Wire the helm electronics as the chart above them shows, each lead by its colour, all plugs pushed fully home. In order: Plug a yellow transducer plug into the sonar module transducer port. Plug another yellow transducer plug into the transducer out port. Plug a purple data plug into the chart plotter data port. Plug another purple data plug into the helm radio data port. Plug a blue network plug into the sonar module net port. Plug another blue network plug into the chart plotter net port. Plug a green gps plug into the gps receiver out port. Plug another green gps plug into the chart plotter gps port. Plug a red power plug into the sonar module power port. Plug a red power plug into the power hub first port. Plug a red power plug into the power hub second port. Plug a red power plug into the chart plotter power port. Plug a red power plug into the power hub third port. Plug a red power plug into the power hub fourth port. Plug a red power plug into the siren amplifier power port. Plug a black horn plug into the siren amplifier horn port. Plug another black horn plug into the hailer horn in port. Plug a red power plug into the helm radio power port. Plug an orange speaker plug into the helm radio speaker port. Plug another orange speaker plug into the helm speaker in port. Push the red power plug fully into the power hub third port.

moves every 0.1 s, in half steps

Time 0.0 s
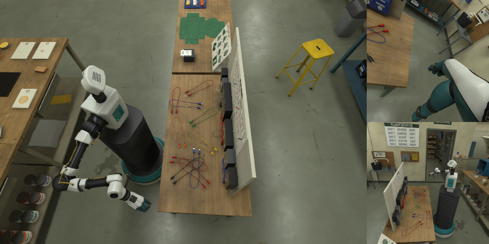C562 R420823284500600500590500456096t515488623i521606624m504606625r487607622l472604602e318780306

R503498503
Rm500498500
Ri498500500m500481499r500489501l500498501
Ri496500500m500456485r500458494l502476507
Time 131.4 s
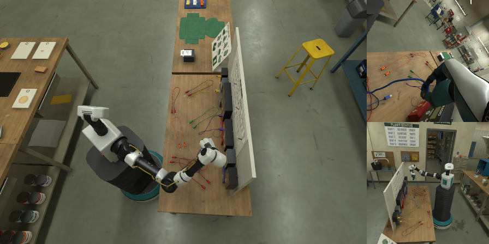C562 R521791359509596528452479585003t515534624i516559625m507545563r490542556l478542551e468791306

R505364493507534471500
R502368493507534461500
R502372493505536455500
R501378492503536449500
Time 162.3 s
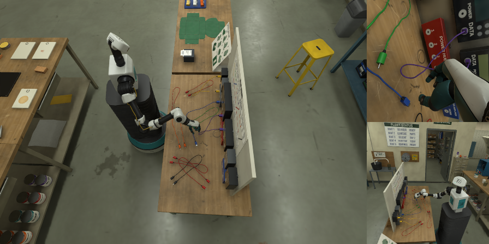C562 R510864416516586451595499530018t515524624i515571625m506543574r490540566l479539560e405850426

R492514461501520502500
R496504485
hold
R498496501
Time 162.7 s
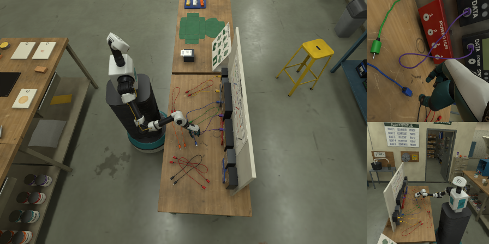C562 R508867410511586451598500521018t515524624i515571625m506543574r490540566l479539560e405849425

hold
R499502498497500500500
R501518494485498497500
R501534489469496494500
R502548483458494490500
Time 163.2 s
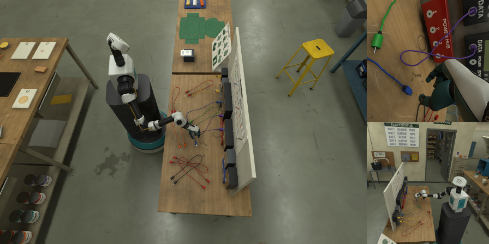C562 R509870408513581443597500523018t515524624i515571625m506543574r490540566l479539560e403852428

R502550483458494490500
R500546487468496492500
R499538493479498496500
R499532498490498498500
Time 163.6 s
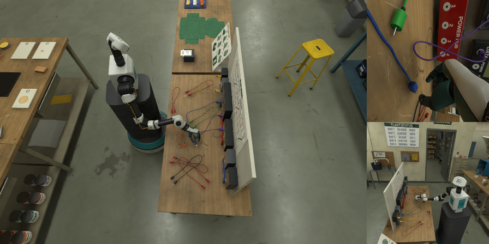C562 R510879405519566427597501525018t515524624i515571625m506543574r490540566l479539560e400858436

R498528501
R498522501499500498500
R498520501
R498516501
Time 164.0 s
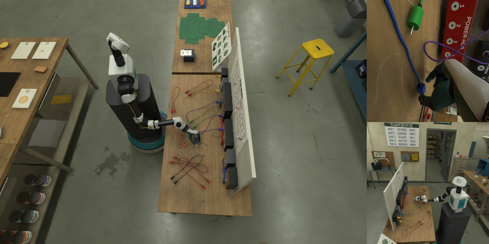C562 R510885404520564426597500526018t515524624i515571625m506543574r490540566l479539560e399859438

R498510501
hold
hold
hold
Rt500505500i500496500
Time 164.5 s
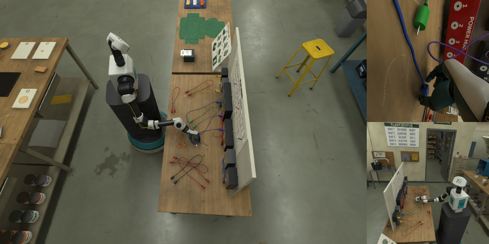C562 R510887404520564426597500526018t515524624i515571625m506543574r490540566l479539560e399860439

hold
Rt500505500i500495500
Rt500504500i500495500
Rt500504500i500495500
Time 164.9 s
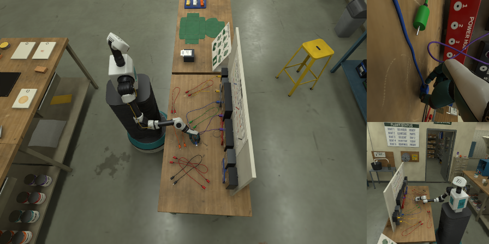C562 R510887404520564426597500526010t515529624i515566625m506543574r490540566l479539560e399860439

Rt499504500i500495500
Rt499504500i500495500
Rt500504500i501495500
Rt500503499i500497499
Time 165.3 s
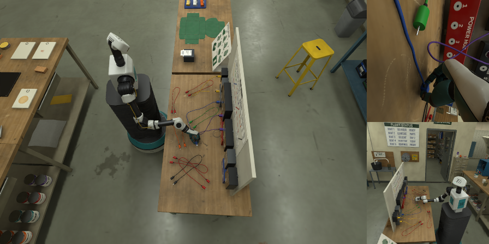C562 R510887404520564426597500526005t515532625i515562626m506543574r490540566l479539560e399860439

Rt502517494i503484494m500500498r500500498l500500498
Rt503529487i505472486m500500497r500500497
Rt505535483i507467482l501500497
Rm500500497r500500497
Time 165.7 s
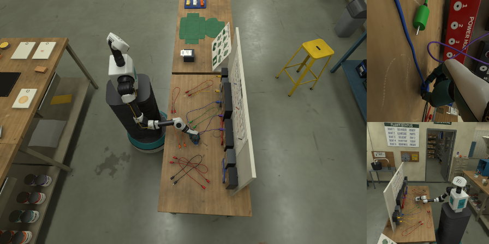C562 R510887404520564426597500526002t515535624i516560625m506544572r490540563l479539558e399860439

Ri506467482m500500497r500500497l501501497
Rm500500497
Rm500500497r500500497l500500498
Rm500500497l500500498
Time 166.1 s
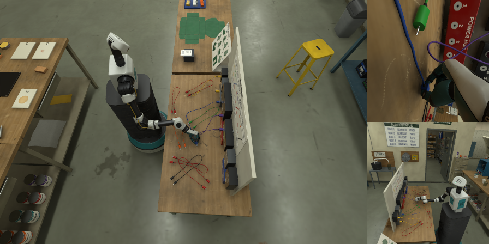C562 R510887404520564426597500526002t515535624i516560625m506544568r490540560l479540554e399860439

Rm500500497r500501497l500500498
R498486501
R498470504m500500497l500501498
R499450511500494500500
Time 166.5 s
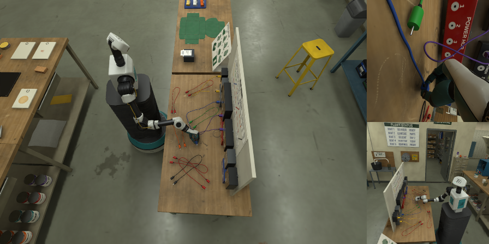C562 R510884405520564426597500526002t515535624i516560625m506544565r490541557l479541552e399859438

R499436524500488500500m500501498r499501499
R503422546498476501500
R511412568500462503500
R522408585501452502500m500500499r500501499l500501499
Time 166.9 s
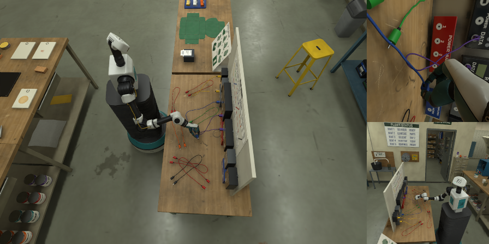C562 R512868415533564431590501544002t515535624i516560625m506545563r490542557l478541551e399858435

R530412591501448502500
R539420594501446502500
R546424596501444502500
R550430598501444502500
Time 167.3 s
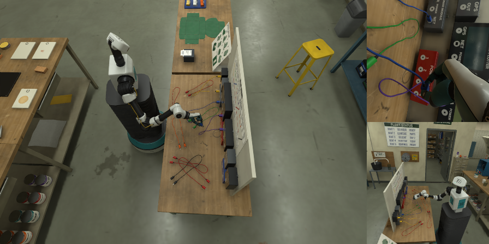C562 R521853434555565448568502574002t515535624i516560625m506545563r490542556l478542551e407855435

R554434600503442500500
R557442600504440499500
R560448601504440499500
R563454601506442498500
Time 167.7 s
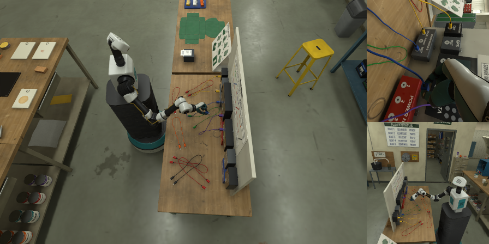C562 R533843454571565474533501594002t515535624i516560625m506545563r490542556l478542551e423851442

R566456601507442497500
R563468585507450497500
R560478565505462496500
R551492538503478497500
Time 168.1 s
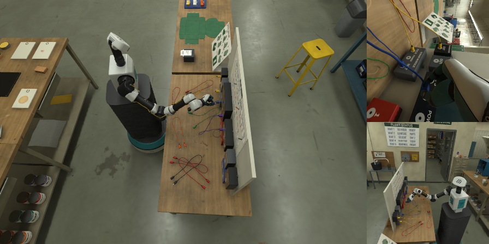C562 R546838471577564500503497600002t515535624i516560625m506545563r490542556l478542551e439842452

R544502516502490499500
R534506504
R524506498
R513502500
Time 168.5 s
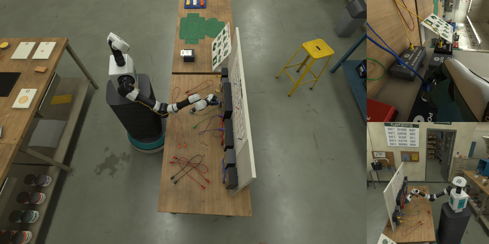C562 R553840471577564502500496600002t515535624i516560625m506545563r490542556l478542551e445837456

hold
hold
hold
hold
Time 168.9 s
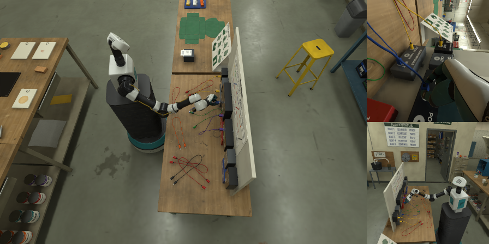C562 R553840471577564502501496600002t515535624i516560625m506545563r490542556l478542551e446836456

Rt506533483r500501500
hold
R501496502498504501500
R507496502496508501500
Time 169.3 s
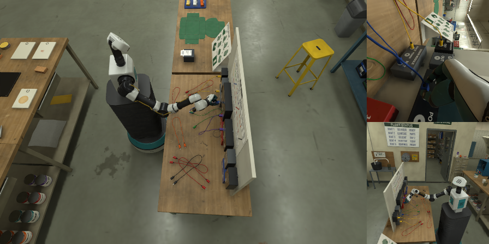C562 R554840471577564500502497600002t516535624i516560625m506545563r490543556l478542551e446836456

R510494502496508501500
R510496502496506501500
R506496501
R504496502
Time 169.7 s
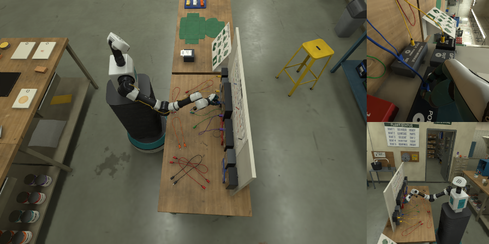C562 R556840471576565496506499600002t516535624i516560625m506545563r490543556l478542551e447835459

R506494501
R506496501
R504496502
R504496502
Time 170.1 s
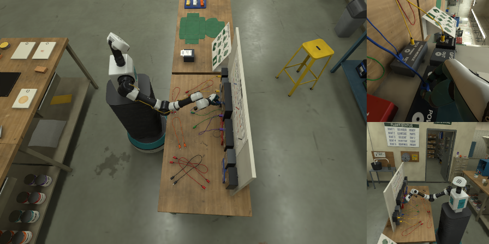C562 R557840471576565496506499600002t516535624i516560625m506545563r490543556l478542551e448834459

R507496502
R508498501
R508496501
R510496500
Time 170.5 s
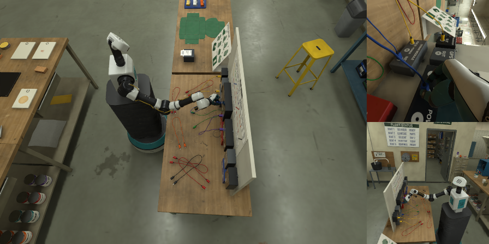C562 R558840471576565496506499600002t517535624i516560625m506545563r490543556l478542551e449833460

R507496499
R510498500
R498498501
hold
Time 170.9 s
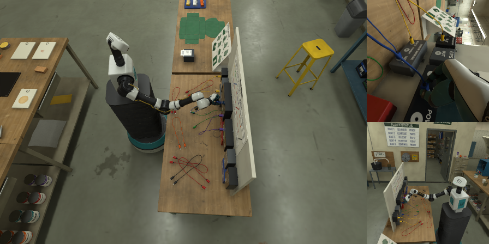C562 R558839471576565496506499600002t518535624i516560625m506545563r490543556l478542551e450832460

hold
hold
Rt503532484
hold
R500496497501498502500
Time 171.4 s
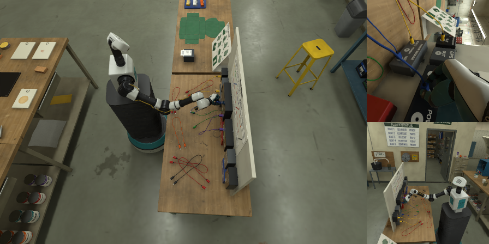C562 R558840471576565496506499600002t517535624i516560625m506545563r490543556l478542551e449833460

R503494495504492505500
R507494492504488505500
R509494492503492503500
R512496496
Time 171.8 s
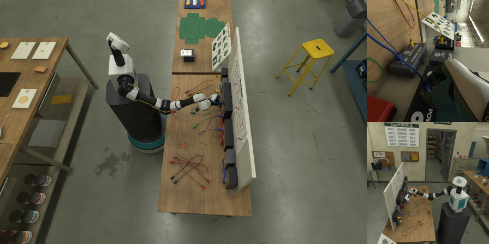C562 R559839471574567502500497600002t517535623i516560625m506545563r490543556l478542551e451828458

R515496496
R516496495
R517496496
R519498495
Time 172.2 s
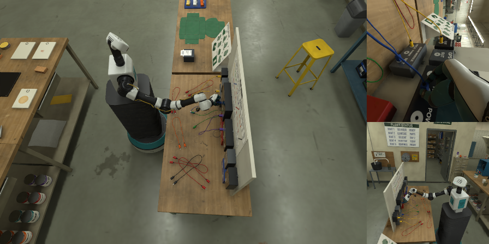C562 R559839470574567503499497600002t518536623i517561625m506545563r490543556l478542551e453827458

R521498494
R518496493
R521496494
R523496494
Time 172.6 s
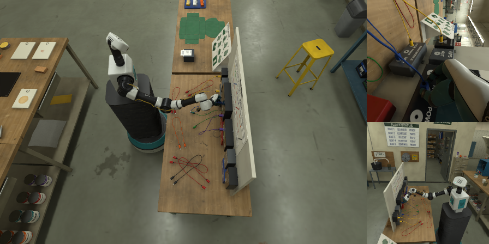C562 R561839470574568503499497600001t519537623i517561625m506545563r490543556l478542551e454825459

R525496493
R525498493
R504502502500500500500
R501500502499502498500
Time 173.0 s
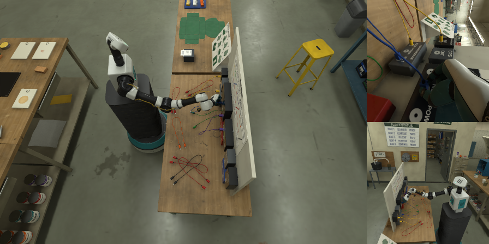C562 R561839470573568503499497600001t522538622i517563626m506545563r490543556l478542551e454824459

hold
hold
hold
hold
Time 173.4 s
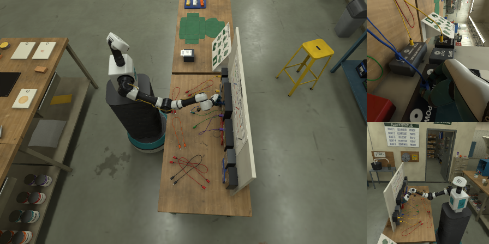C562 R561839470574568502499497600001t520538622i516562625m506545563r490543556l478542551e454825459

R500498503500500500500
hold
hold
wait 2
R497496503
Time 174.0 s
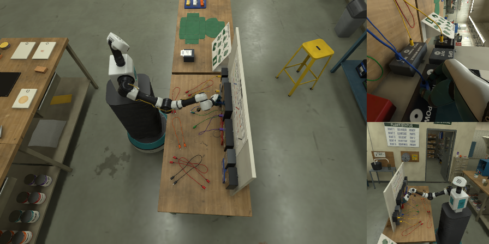C562 R561839470574568502499497600001t520537622i516562625m506545563r490543556l478542551e453825459

hold
hold
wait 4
Rt501531485i507465482
Rt500523490i504474489
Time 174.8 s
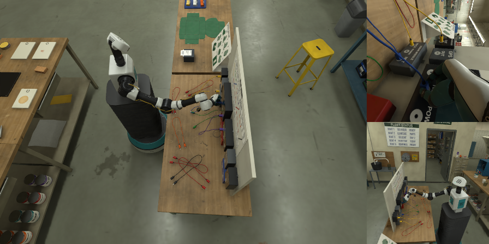C562 R561839470574568502499497600001t520537623i516562625m506545563r490543556l478542551e453826459

R503496500t500507498i501492498
R506498498500502497500t500499500i499501500
Rt499497500i499503500
Rt499494500i499505499m500500501
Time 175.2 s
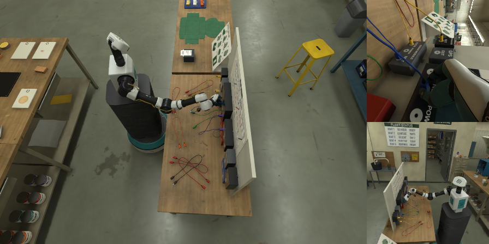C562 R561839470574567502500497600004t520535623i516565626m506545563r490543556l478542551e453825459

Rt497488501i500507499m500500502r500500503l500499501
Rt496490501i499507499m500498507r500499504l501498505
Rt496493501i499507500m500498508r500498507l500498504
Rt495495501i499501500m500499507r500499504l501498506
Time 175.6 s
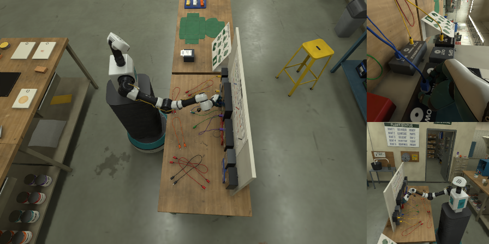C562 R562839470574567502500497600016t519527623i515573625m506543569r490542560l478540554e453826459

Rt495495501i500498500m500501505r500500503
Rt494495501r500500502l501500504
Rt494495501l500500502
Rt494494501m500500501r500500502
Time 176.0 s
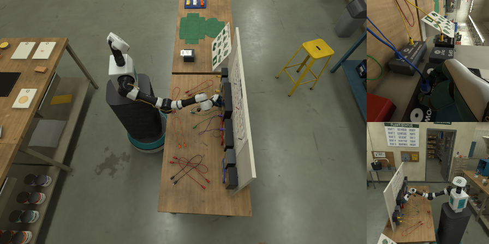C562 R561839470574567502500497600017t518525624i515571625m507543574r490542565l479539559e453826459

Rt493494501r500499501l500500501
R498492501r500499501
R490480500t493493500r500499501
R482468499500500500500t492494500
R471460495500506503500
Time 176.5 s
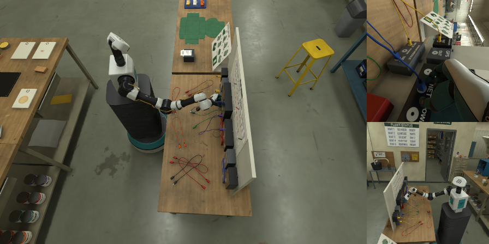C562 R559836469574567502501497600023t511519625i515571625m507543574r490540566l479539560e452827458

R458462490501514507500t501501500
R447470476504528515500t505504500
R442484462505542522500
R438498452504554525500
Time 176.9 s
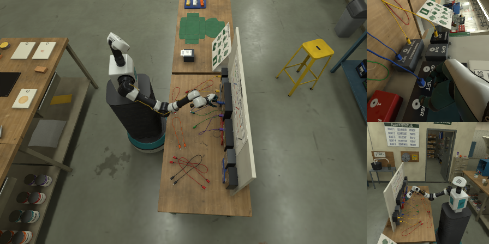C562 R549831463565575488523496597020t514522625i515571625m507543574r490540566l479539560e448833455

R440506451504558525500
R440514451506562526500
R442518454504562525500
R445526457503562523500t500501500
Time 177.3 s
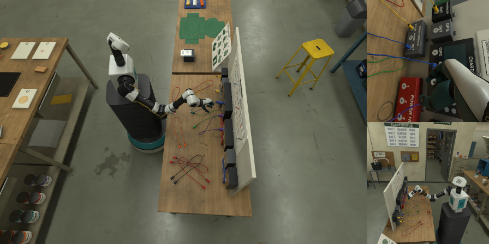C562 R536835452542585468561500579019t515523625i515571625m507543574r490540566l479539560e442840454

R448528457505562522500
R452530456503562520500
R454530455503564520500
R457532455502564519500
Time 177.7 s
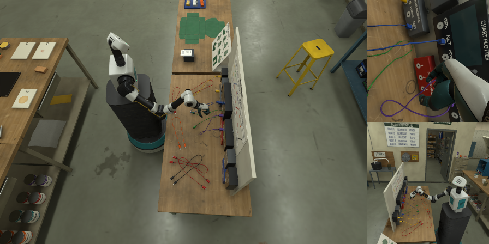C562 R526842442514590459588508546019t515523625i515571625m507543574r490540566l479539560e439844456

R455532454502564519500
R457534453499562518500
R458534451498562517500
R460536453498562517500
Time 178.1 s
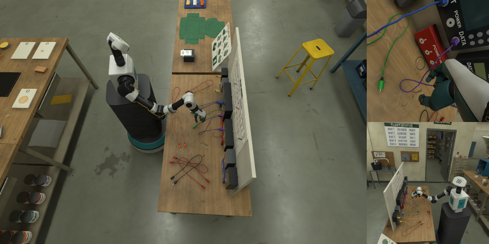C562 R517849433485590460598518505019t515523625i515571625m507543574r490540566l479539560e437846457

R462534456497560515500
R470524465497546512500
R480514478498530507500
R488504489498516504500
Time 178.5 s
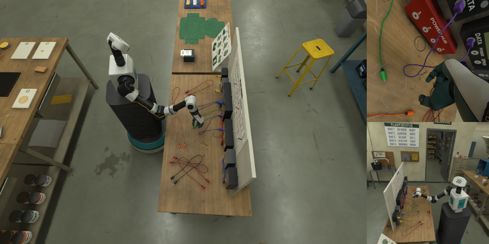C562 R511854427469589466594525478019t515523625i515571625m507543574r490540566l479539560e437845456

hold
R498496501500500500500
hold
hold
hold
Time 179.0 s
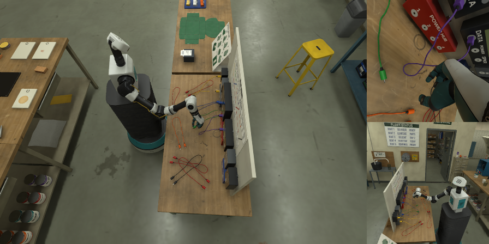C562 R511855426467588466594526476019t515523625i515571625m507543574r490540566l479539560e437845456

B501505500
B503517500
B506534500
B508547500
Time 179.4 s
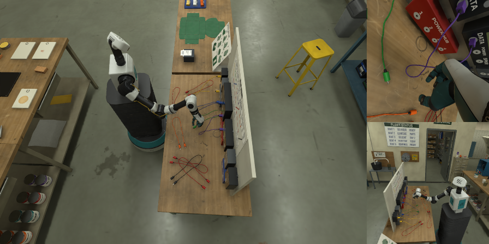C562 R511855431467588467594526476019t515523625i515571625m507543574r490540566l479539560e438845463

B510554500
B509553500
B508544500
B505528500
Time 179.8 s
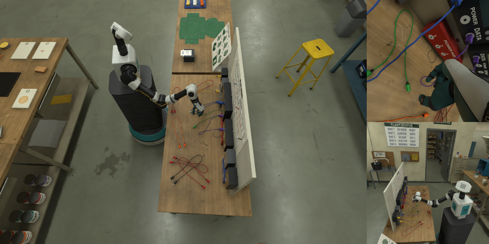C562 R513854455467588466594525476019t515523625i515571625m507543574r490540566l479539560e439845483

hold
hold
hold
hold
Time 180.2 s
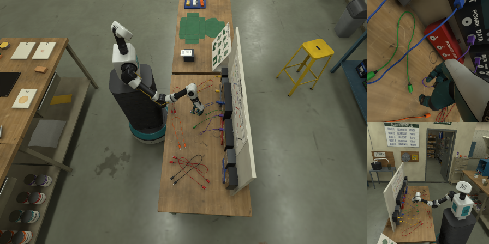C562 R513855455467588466594526476019t515523625i515571625m507543574r490540566l479539560e439845485

hold
hold
hold
R497498500
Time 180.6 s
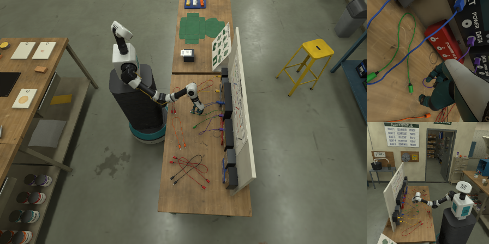C562 R513855457467588466594525476019t515523625i515571625m507543574r490540566l479539560e439845486

hold
hold
R499506493493516495500
R499516483488532492500
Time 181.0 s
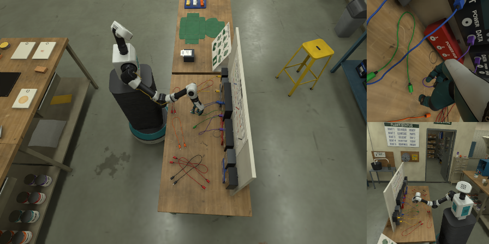C562 R513855455467588466593524472019t515523625i515571625m507543574r490540566l479539560e439845486

R500526474483544488500
R501530469480550485500
R502534468479552483500
R503534469479550483500
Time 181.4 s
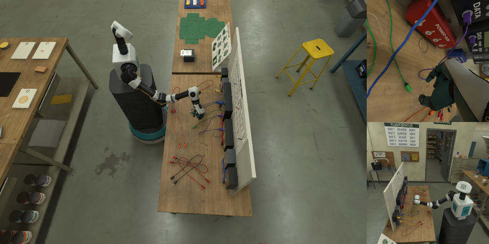C562 R513862449464587467580511441019t515523625i515571625m507543574r490540566l479539560e438847489

R506526475483538488500
R505518483488526492500
R501506492493514495500
R497500500
